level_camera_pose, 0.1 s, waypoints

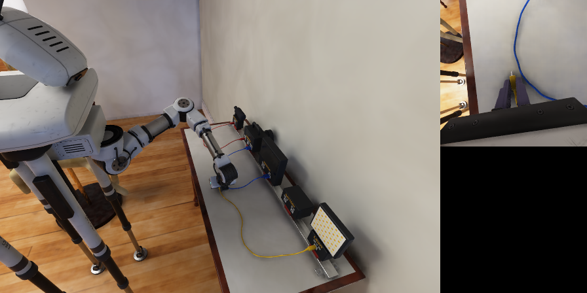R 9 786 698, -15 86 48, 96 0 28, 12. Base. Camera 805, 1 62 79, 100 -2 0
R502696424485586548596500528012 B500500500

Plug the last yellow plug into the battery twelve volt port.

R509683419493586550599500514000
